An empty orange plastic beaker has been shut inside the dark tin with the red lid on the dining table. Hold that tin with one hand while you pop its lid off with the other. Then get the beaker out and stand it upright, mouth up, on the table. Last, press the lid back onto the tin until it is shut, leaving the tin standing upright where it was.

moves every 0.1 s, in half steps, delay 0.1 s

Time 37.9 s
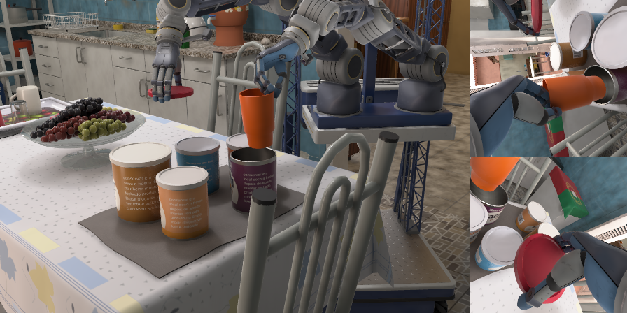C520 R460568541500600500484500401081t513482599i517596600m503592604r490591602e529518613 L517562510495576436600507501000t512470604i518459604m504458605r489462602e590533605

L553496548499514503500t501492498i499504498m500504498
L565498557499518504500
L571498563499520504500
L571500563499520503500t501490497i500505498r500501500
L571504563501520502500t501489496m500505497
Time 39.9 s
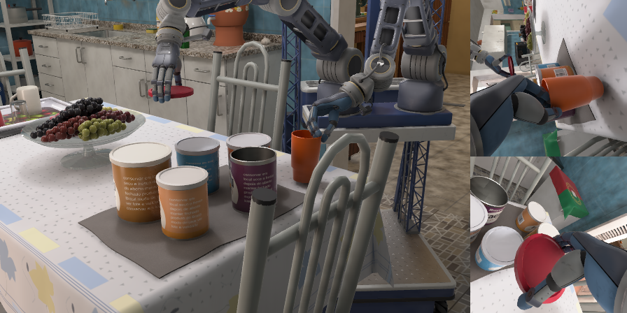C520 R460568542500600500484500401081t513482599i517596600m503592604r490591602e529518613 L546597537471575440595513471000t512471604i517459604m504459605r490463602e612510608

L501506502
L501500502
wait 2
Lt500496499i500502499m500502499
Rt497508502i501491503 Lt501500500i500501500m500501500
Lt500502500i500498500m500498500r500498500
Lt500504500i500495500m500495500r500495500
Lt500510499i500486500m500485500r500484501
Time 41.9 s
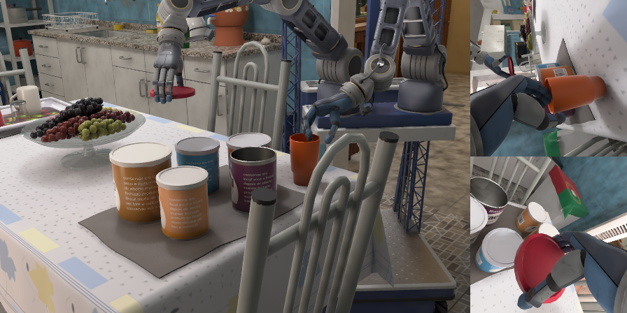C520 R463569539500600500481500402081t513482599i518595600m504592604r490591602e532516612 L546594536471575440595513471028t512481604i517441605m503440605r490440602e614508610

R559508460500518500500t498507502i499492503 L512452505
R565510454500522500500 L521456508
R568510451501522502500 L540462512
R570512450501522502500 L558466517
R568510451500522500500 L572468521
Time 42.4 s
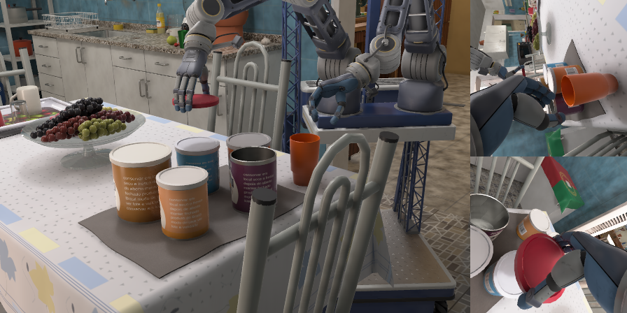C520 R479572527500600500463500407081t513482599i518596600m503592604r490591602e547511605 L553583538471575440595513471028t512481604i517441605m503440605r490440602e621501616

R568510451500522500500 L579468523
R568512451500522500500 L581468522
R568512451500522500500 L576468522
R563510454500520500500 L563474520
R555510461501516502500 L547480514
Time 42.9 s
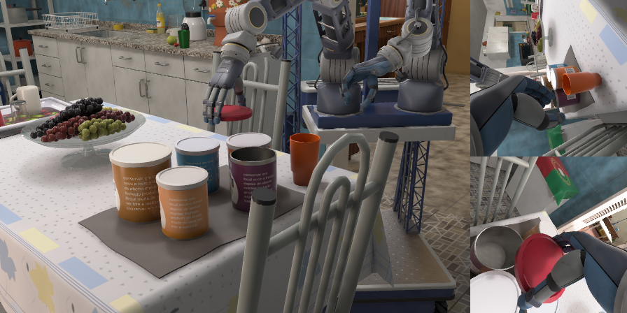C520 R497576513500600500445500416081t513482599i518596600m503592604r490591602e562513596 L573575544471574440595513471028t512481604i517441605m503440605r490440602e632493625

R543510469499514503500 L526488510
R536512474498512501500
R526518483500508500500
R513524494
R503520501 L501498502
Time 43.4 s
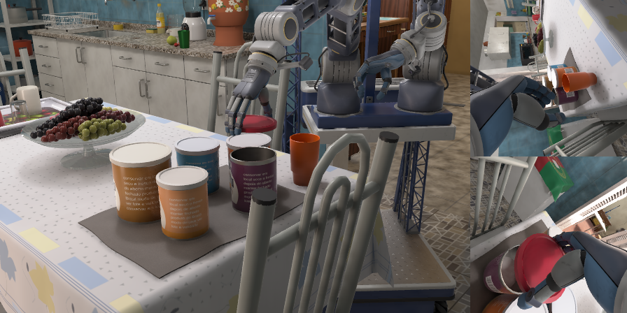C520 R507580506499600500437500423081t513482599i518596600m503592604r490591602e570517591 L578573545471575440595513471028t512481604i517441605m503440605r490440602e634492627

R501508502499500498500
hold
hold
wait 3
R497496503 L498498501
hold
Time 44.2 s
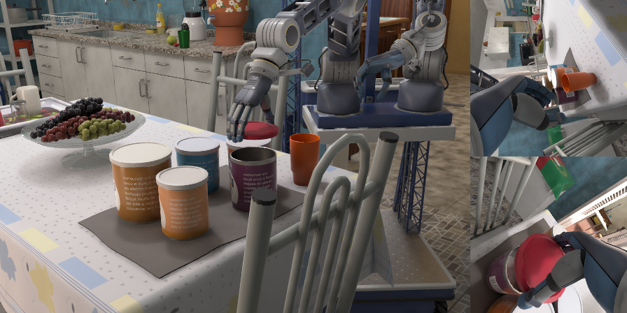C520 R507582506500600500436500423081t513482599i518596600m503592604r490591602e569517591 L578573545471575440595513471028t512481604i517441605m503440605r490440602e633492626

L499498503
hold
R501498502
R501508502
R502526499e506514487
R501536497e505518484
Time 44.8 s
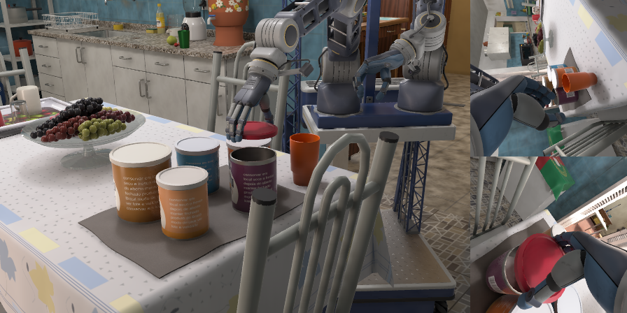C520 R507584506500600500436500423081t513482599i518596600m503592604r490591602e570518590 L577573545471575440595513471028t512481604i517441605m503440605r490440602e633492626

R501536497e500516487
R500528500e498510492
R503522501e498508494
R503520501e498508494
R501520502e498508494
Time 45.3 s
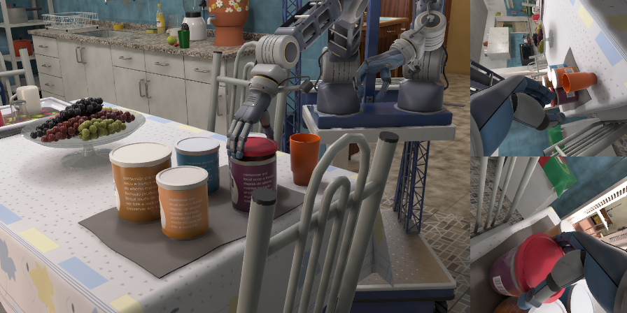C520 R507592505500600500436500423081t513482599i518596600m503592604r490591602e569521588 L577573545471575440595513471028t512481604i517441605m503440605r490440602e633492626

R501514502e499506496
R501506502e499504498
Re500502500
hold
hold
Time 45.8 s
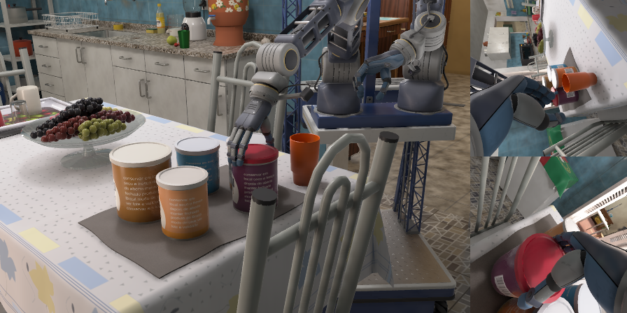C520 R507595505500600500436500423081t513482599i518596600m503592604r490591602e569522587 L577573545471575440595513471028t512481604i517441605m503440605r490440602e633492626

R501500502t497514504i499486505m501491502r501494502
R501506502t497525506i499480506m501487502r501492502
R501510502t497526506
R501516504i499480505r501492502
R501520504r500493502
R501524504
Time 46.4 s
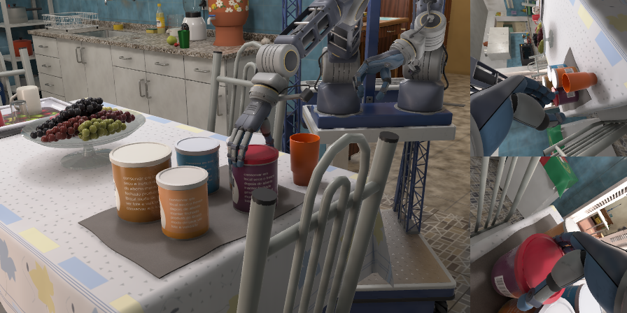C520 R507596505500600499436500423081t513481599i518594601m504590604r490589602e569522587 L577573545471575440595513471028t512481604i517441605m503440605r490440602e633492626

R501530504
R501532504t501534506i500484504m499491501r500496501
R502532506
R502532506
R504532505
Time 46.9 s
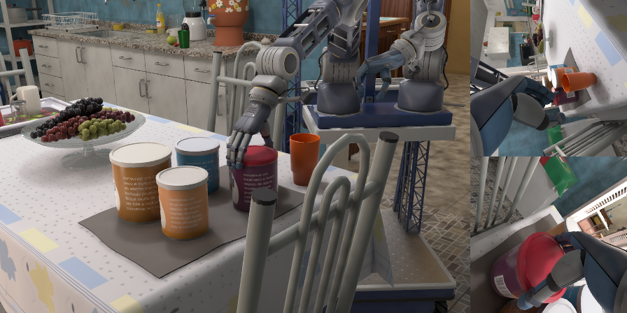C520 R506597505500600499437499423081t513483600i518597599m504592604r489591601e568522587 L577573545471575440595513471028t512481604i517441605m503440605r490440602e633493626

R503534503
R501534504t500531505r501495501
R501534504
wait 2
R503524503t499524505i500486505m500491502r501497501
R504516505t500508503i500495503m500497501r500499500
R501514504t500499499i500501499m500501499r500501499
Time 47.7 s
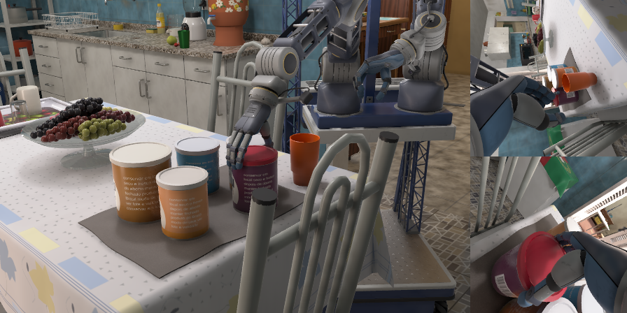C520 R507597505500600500437500423081t514484600i518598598m504593603r489592601e568522587 L577573545471575440595513471028t512481604i517441605m503440605r490440602e633493626

R501508504t499497498i500502498m500503498r500503498
R501506504t501496497i500503497m500504497r500505497
Rt501489492i500510492m500513490r501514491
R501498502t498490491i500511491
R501494502t495493492i500507495m500508495
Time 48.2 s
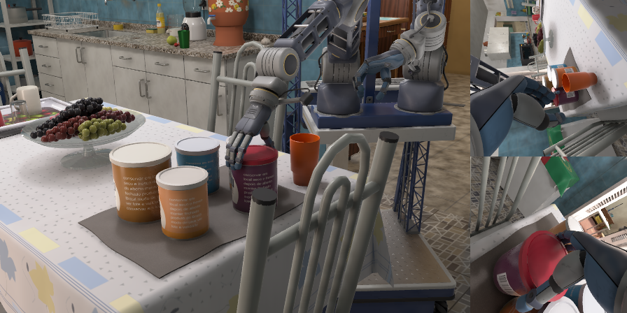C520 R507598505501600500437501423081t515474595i518607592m504603597r489602594e569522587 L577573545471575440595513471028t512481604i517441605m503440605r490440602e633492627

R501480502t497498495i500498502m500502499r500502498
R501466502i500495505
R501452502t501502502
R504446505t502501503
R511442513t502501503
